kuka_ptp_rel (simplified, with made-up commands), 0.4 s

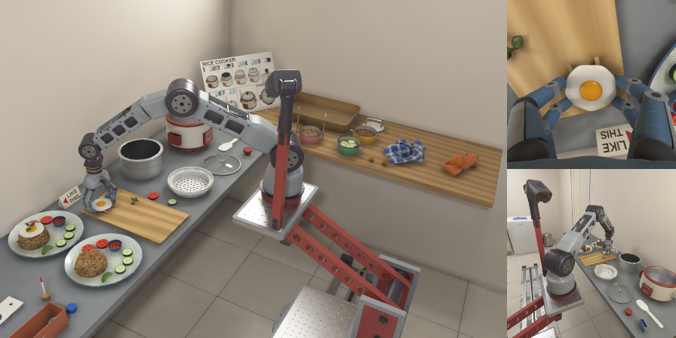R joints -33 54 71 0 54 -44, 856 377 31, 0 1 -100, 24 97 0, 71, tips 18 -45 147, 18 42 147, -18 40 147, -18 -40 147. Torso joints 436. Base. Camera -320 1442 1183, 37 -75 -55, -88 -47 4

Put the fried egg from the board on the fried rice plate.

PTP_REL {A1 -0.16, A2 -1.05, A3 -0.03, A4 0.00, A5 1.08, A6 0.16}
GRIP(67.6)
